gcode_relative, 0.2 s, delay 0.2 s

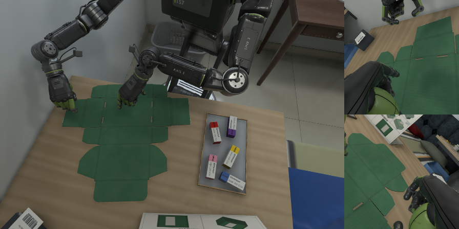R 618 -242 122, 11 13 -99, 64 75 17, 26, tips 16 18 106, 17 75 107, 6 44 74, -10 40 66, -21 39 60. L 481 -68 110, 0 0 -100, -91 41 0, 72, tips 15 12 123, 16 -106 124, 6 -44 74, -10 -40 66, -21 -39 60. Base. Camera 778 271 798, -41 -20 -89, -48 88 2

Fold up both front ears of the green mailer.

T1 G91 G1 X0.0 Y0.0 Z0.0 A0.0 B0.0 C0.0 S25.7
T2 G91 G1 X-0.4 Y-1.9 Z-29.7 A0.0 B0.0 C0.0 S71.5
